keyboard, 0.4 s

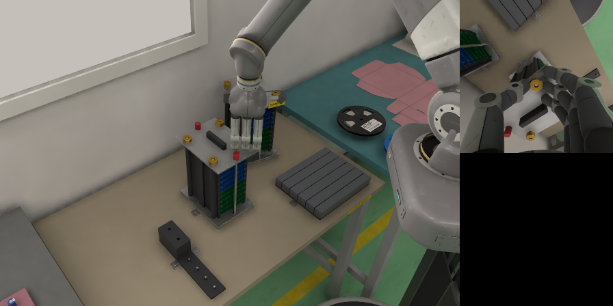R 57 799 974, 0 100 -3, -5 -3 -100, 22, tips 0 -24 176, 30 22 178, 0 22 178, -30 22 178. Base. Camera 1826, 1 66 75, 100 -1 0

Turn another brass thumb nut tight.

> e48 x17 thumb 0 4 -2 index 0 -3 -1 middle 0 -4 0 ring 0 -3 -1
